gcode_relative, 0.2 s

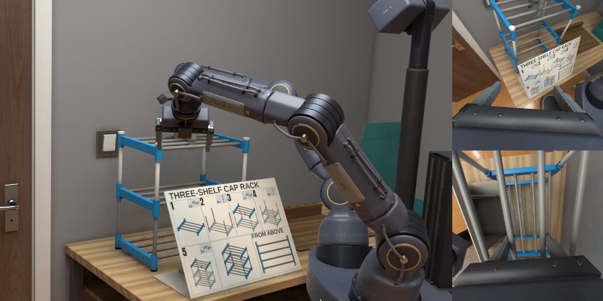R 490 -511 357, 0 0 -100, 51 -86 0, 68. L 522 -104 423, -4 -65 -76, -100 6 0, 110. Base. Camera 631 1385 677, -14 -97 -17, -99 13 6

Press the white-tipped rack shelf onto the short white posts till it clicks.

T1 G91 G1 X0.6 Y0.7 Z-11.1 A0.0 B0.0 C0.0 S58.1
